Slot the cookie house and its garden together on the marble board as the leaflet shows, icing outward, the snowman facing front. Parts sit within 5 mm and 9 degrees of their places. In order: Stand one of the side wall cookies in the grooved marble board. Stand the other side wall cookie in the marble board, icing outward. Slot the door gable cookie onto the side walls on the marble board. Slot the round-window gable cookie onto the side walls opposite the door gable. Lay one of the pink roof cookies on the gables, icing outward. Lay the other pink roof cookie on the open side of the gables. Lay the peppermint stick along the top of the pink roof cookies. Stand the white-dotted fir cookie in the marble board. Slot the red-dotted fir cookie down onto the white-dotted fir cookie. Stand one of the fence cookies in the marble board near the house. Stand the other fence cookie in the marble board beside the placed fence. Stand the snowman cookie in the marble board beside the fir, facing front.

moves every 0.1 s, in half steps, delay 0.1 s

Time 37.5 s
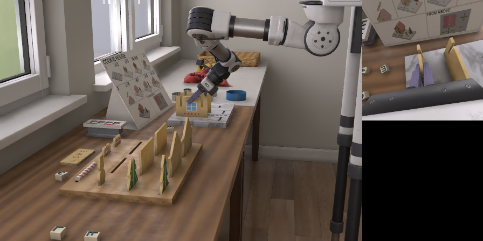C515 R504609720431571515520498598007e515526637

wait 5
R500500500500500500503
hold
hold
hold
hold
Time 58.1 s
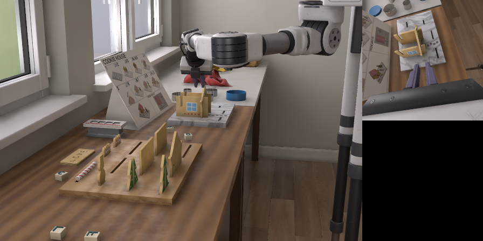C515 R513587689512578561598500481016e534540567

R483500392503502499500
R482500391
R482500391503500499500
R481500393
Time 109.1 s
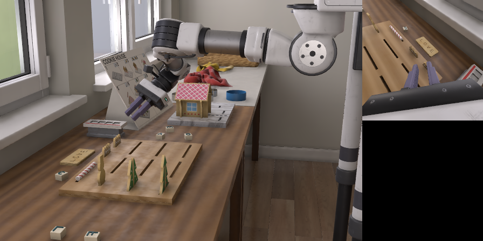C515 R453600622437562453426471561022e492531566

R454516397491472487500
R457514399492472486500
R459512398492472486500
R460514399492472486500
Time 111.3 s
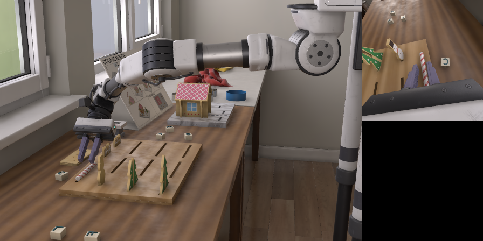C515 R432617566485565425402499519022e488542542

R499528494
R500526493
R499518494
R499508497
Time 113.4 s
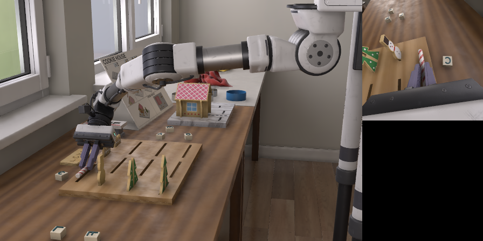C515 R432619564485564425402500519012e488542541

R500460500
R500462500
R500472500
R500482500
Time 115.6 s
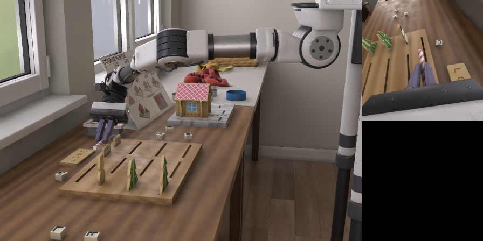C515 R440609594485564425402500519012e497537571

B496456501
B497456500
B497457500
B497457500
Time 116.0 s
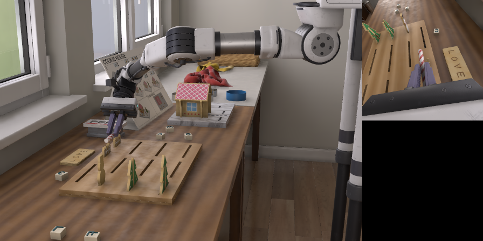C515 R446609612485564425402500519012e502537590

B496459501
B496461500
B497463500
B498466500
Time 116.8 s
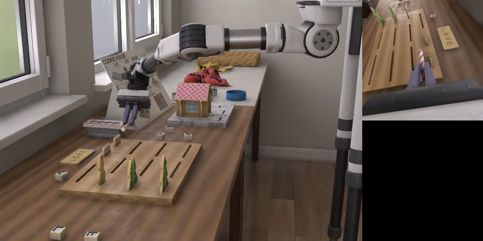C515 R454609640486564425402500519012e509537617

B498486500
B499491500
B500496500
hold
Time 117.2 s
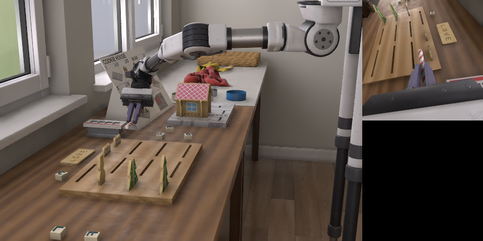C515 R455609645486564425402500519012e511537621

hold
hold
hold
hold
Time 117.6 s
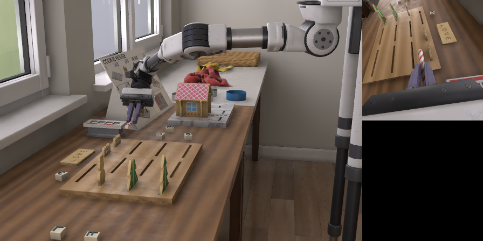C515 R455609645486564425402500519012e511537621

hold
R503496507500504500500
R509494515500508500500
R518488528500516500500
R524482541500524500500e500466507
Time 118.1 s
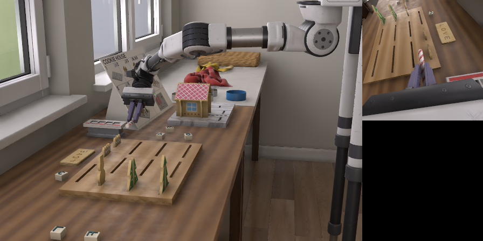C515 R457609648483564426403500523012e511535621

R530476553500530500500e501452517
R538474562500534500500e504450517
R541474566500536500500e504462512
R540472568500536500500
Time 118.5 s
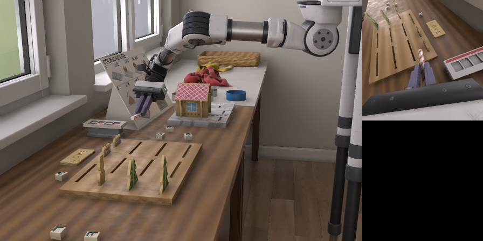C515 R464603660466564432411500545012e511526624

R540472568500536500500
R540472568500536500500
R540472568500536500500
R540472568500536500500
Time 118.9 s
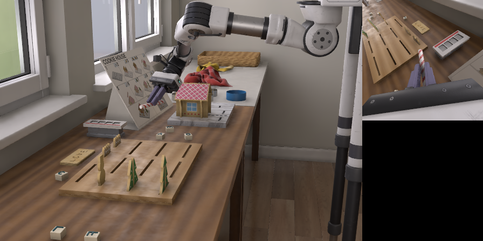C515 R472598674448564443426500567012e512519627

R541474569500536500500
R540474571500536500500
R541472569500536500500
R543472570500538500500
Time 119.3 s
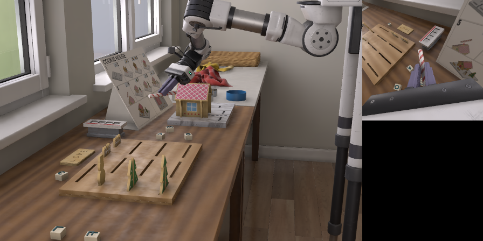C515 R480592687436564457444499583012e513516631

R543472570500538500500
R543472570498536499500e506490520
R543472570500536500500e505492518
R543474570500536500500
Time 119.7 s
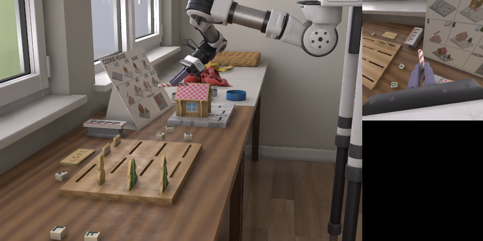C515 R490586704426564478472500596012e515511637

R543472570500536500500
R545474571500536500500
R546476570500536500500
R542482565500534500500
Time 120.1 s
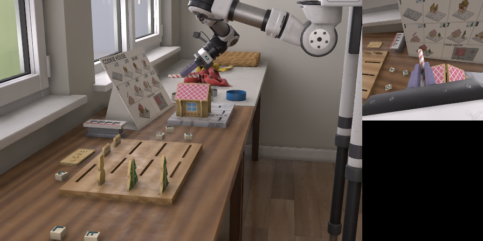C515 R500580719423564499499500600012e518508642

R534494555501530498500
R526508541501522498500
R517520525500514500500
R509524513
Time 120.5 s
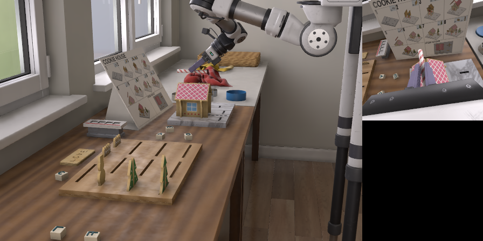C515 R506579730425564514518500598012e518509645

R504518505
R500508500
R498504499
hold
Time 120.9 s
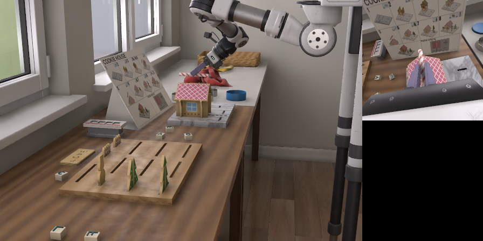C515 R507583731425564515520500598012e518510646

hold
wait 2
R501500498
R501502498500502500500
R499504497
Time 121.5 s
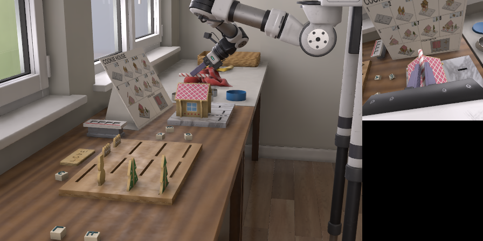C515 R507583731425564515520500598012e518510646

R499508494501500498500
R502510494501500498500
R500510496
R501508498
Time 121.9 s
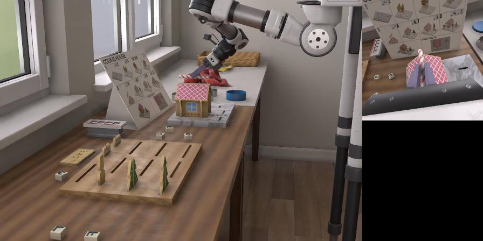C515 R507585730425565516520499598012e517511645

R500510500
R500510500
R500510500
R500510500
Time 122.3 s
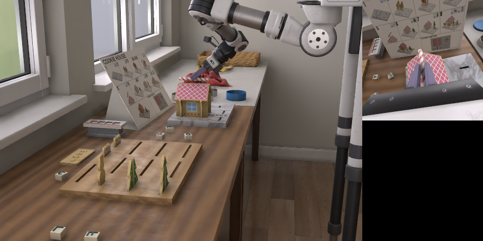C515 R507587730425565516520499598012e517512645

R500510500
R500508500
R500508500
R500506500
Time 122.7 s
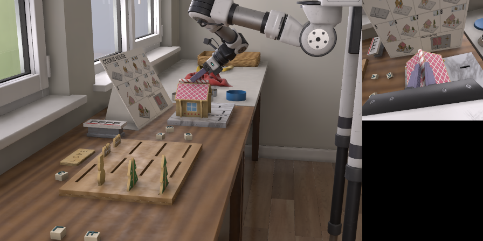C515 R507589730425565516520499598012e517514646

R500504500
R500502500
hold
hold
R500500500500500500507
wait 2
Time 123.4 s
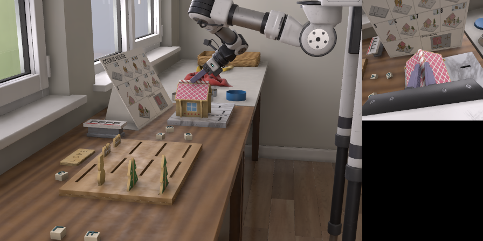C515 R507589730425565516520499598012e517514646

hold
hold
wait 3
R502496501
R504490498
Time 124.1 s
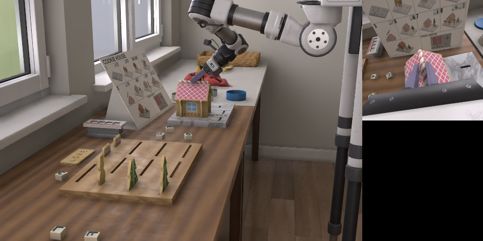C515 R507589730425565516520499598019e517514646

R509480494e503480495
R510472485500498500500
R506472468500492500500
R498476447501486498500
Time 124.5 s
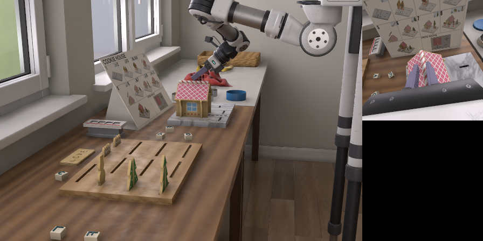C515 R509585727425565515519499598019e517510643

R487488420499482497500
R477496402498476499500
R473504393500472500500e494486435
R471506389501472498500e499484431
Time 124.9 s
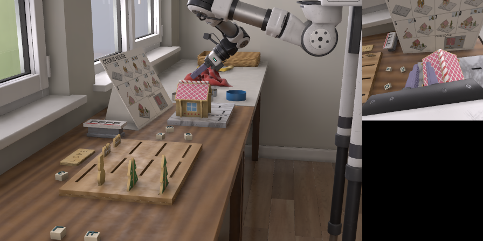C515 R506582710424565504504499600019e516507631

R469508388499472497500
R469508388498472499500
R471508389498472499500
R471506389499472497500
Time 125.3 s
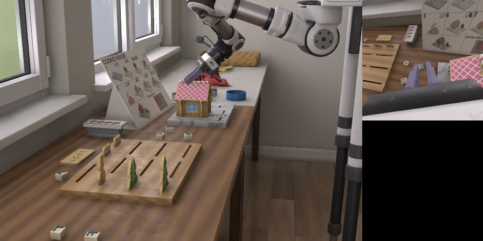C515 R500584686426566489484499599019e516505614

R472506387501472498500
R472508387500470500500
R472508387498470499500e515520413
R471508389499472497500e520524409
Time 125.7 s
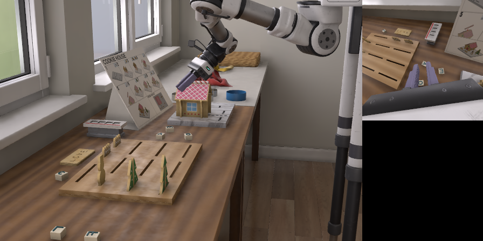C515 R494586662431567473463499593019e519506596

R474508388501472498500
R474506388500472500500
R473506390500472500500
R473508390501472498500
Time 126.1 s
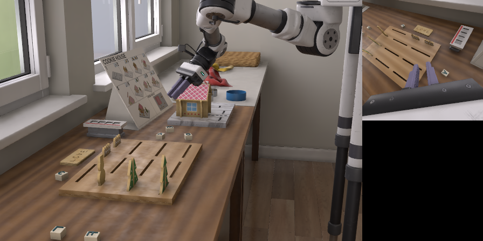C515 R489587641437568462447499585019e524507582

R474508388501472498500
R474506388499472497500
R474506391501472498500e540494452
R474508391500472500500
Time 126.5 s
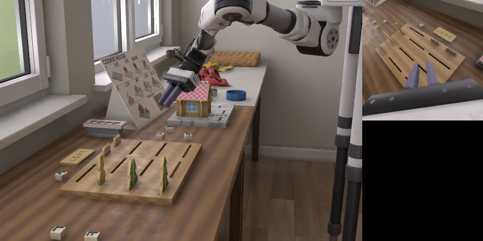C515 R482589614449569449429500570019e535507566

R474506391500472500500
R474506391501472498500
R474506391501472498500
R476508392500474500500
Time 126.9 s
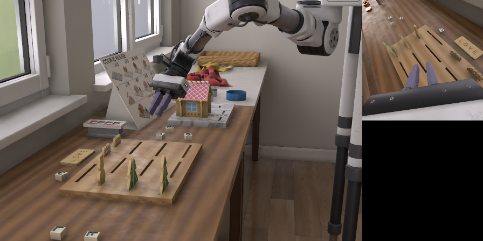C515 R477590590462570440416500554019e543507557

R476508392500472500500
R476508392501472498500
R476508392503474499500
R477510398502474501500e510512488
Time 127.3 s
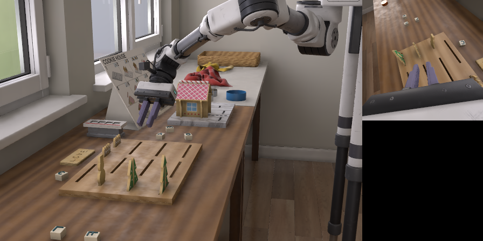C515 R472592567475571434407500535019e547510552

R480518409500478500500
R482528427500484500500
R487530449500490500500
R493528470500494500500
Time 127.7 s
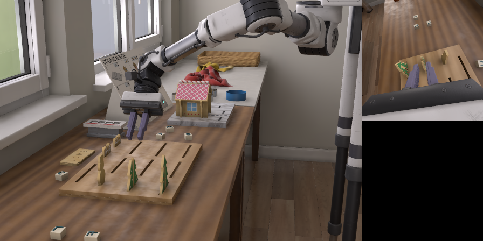C515 R468597549485571431402500521019e547515551

R497518486
R499508494
hold
R500502500
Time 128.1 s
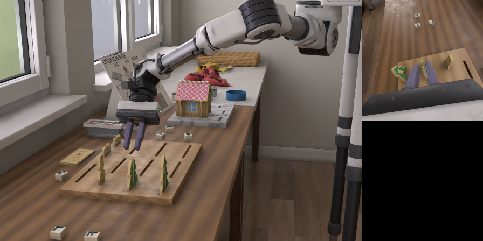C515 R467600546487571431402500519019e547517551

hold
hold
hold
R501504498
R502512494
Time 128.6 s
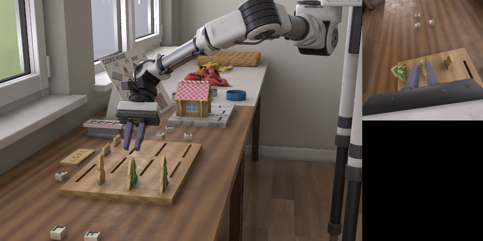C515 R467600546486571431402500520019e547517551

R501524487
R501534484499500502500
R499540483
R497544482
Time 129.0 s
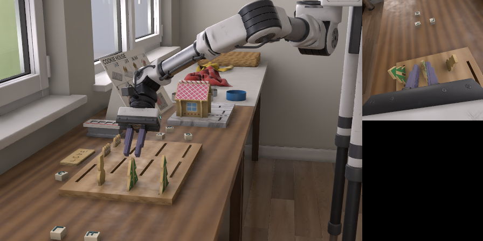C515 R467606543486571431402500519019e547521550

R496542483
R497536486
R499524490
R499512494
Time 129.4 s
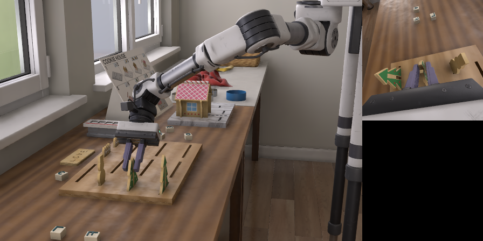C515 R467614540486571431402500519019e546526550

R498504499
hold
R500500500500500500489
hold
hold
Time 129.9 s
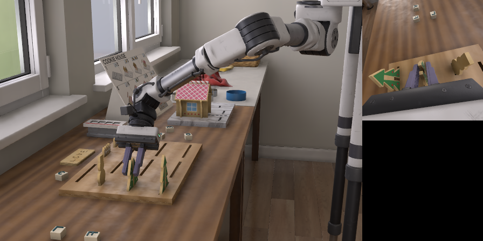C515 R467615539486571431402500520019e546527550

hold
hold
hold
R500496500
R500492500
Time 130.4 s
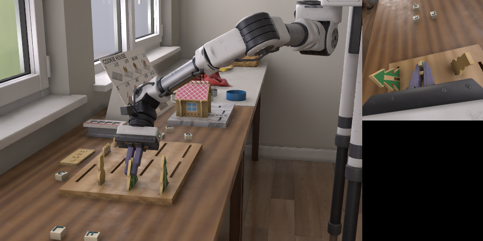C515 R467615539486571431402500519007e546527550

R500482500
R500472500
R499458502
R500448504500502500500
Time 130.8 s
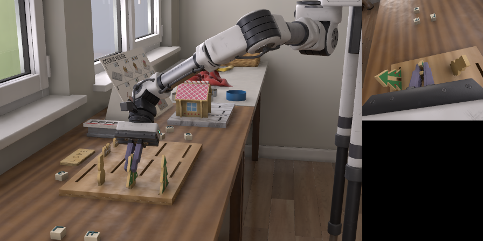C515 R467611539486571431402500520007e547523549

R500444519502508501500
R498446537502514501500
R497458560501522498500
R497470579501530498500
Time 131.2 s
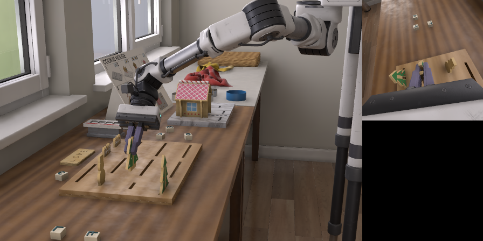C515 R466600544482571432403499525007e549517549

R495480594501534498500
R496484599500536500500e494474513
R495486604502538501500e493474515
R498486603503538499500e494500506
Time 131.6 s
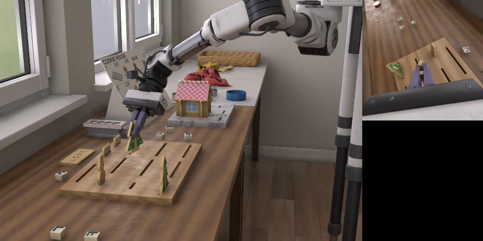C515 R466595565464572440414499551007e549509552

R498486603501538498500e494518498
R498486600501538498500
R498486603501538498500
R500484604501538498500
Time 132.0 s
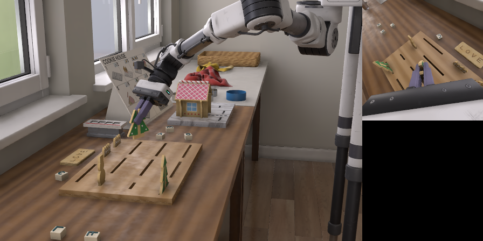C515 R465591587450573453431499573007e547511553

R503486604501538498500
R504486602501538498500
R505486603503538499500e481488523
R507484604503538499500e481488523
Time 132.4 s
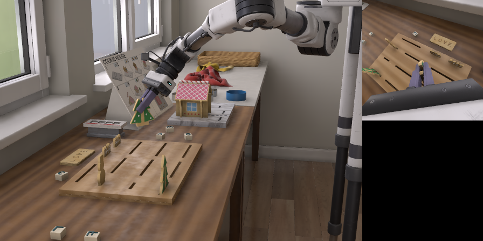C515 R466588610439573469454500589007e543509557

R508484602501538498500e479498522
R509486605501538498500e476524515
R510486604501538498500e475530513
R513486603501538498500e474512522
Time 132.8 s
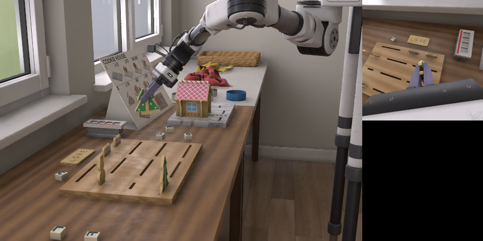C515 R467585632434574488481499598007e538512561

R515484602500538500500e473496531
R515484602500538500500e474494533
R515486602499538497500e474492538
R518486602499538497500
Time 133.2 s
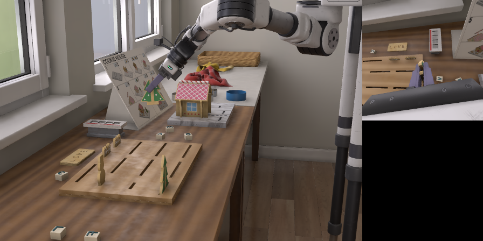C515 R470582654434575507509499600007e532511568

R523484602501538498500
R524484600501538498500
R524484600500538500500e475494543
R526486600500538500500e477492544
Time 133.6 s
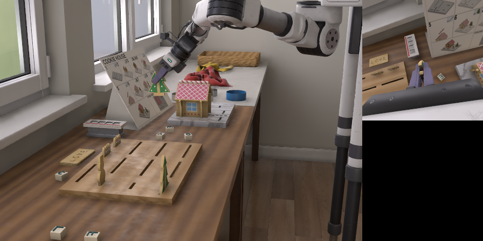C515 R475578676439576525537499593007e526510577

R529486599499538497500e477494547
R529484599499538497500e477498552
R532484599498538499500e477500552
R532486599500538500500e479498555
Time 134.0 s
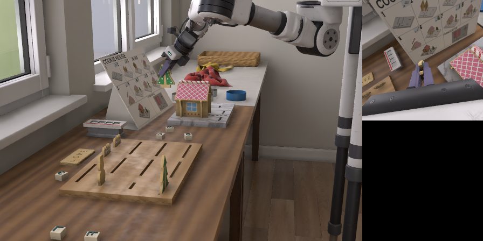C515 R481575697449576540561500579007e521509588

R533486597501538498500
R536484596499540497500
R539486596498540499500
R539490596498538499500
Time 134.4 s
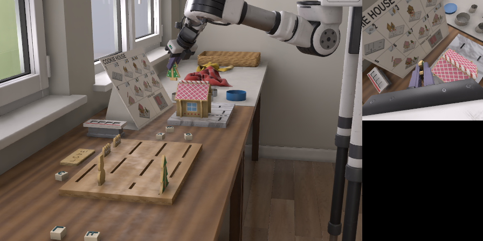C515 R488572718463577552581499558007e517510601

R537494595498538499500
R539496596500538500500
R541506592500538500500
R542516591498536499500
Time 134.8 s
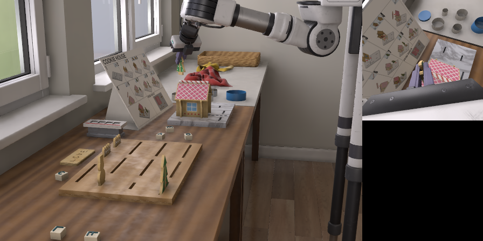C515 R496571739479578559594499534007e513515617

R540530590498536499500
R538544586500536500500
R537558580500534500500
R537568576500532500500
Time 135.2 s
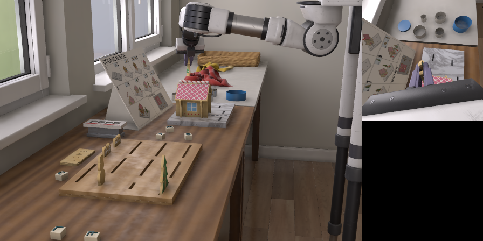C515 R505578758496578562600499508007e512526634

R535574572499530502500
R532578565499528502500
R526578552500522500500
R519574538500516500500
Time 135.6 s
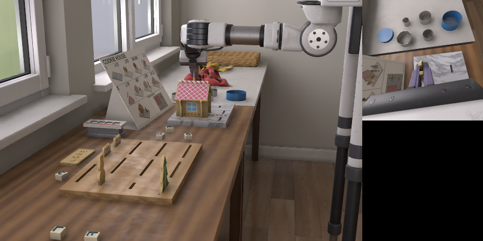C515 R512595773509579561599499486007e515540649

R509560523500510500500
R505546510
R501526503
R500512500
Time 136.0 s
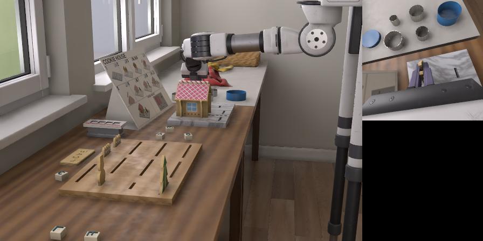C515 R514607777513579560598499480007e518547653

hold
hold
hold
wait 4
R499504502
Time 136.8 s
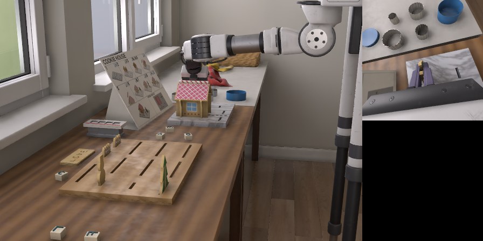C515 R514607777513579560598499480007e517547653

R499508502
R499512502
R499514502
R500514500
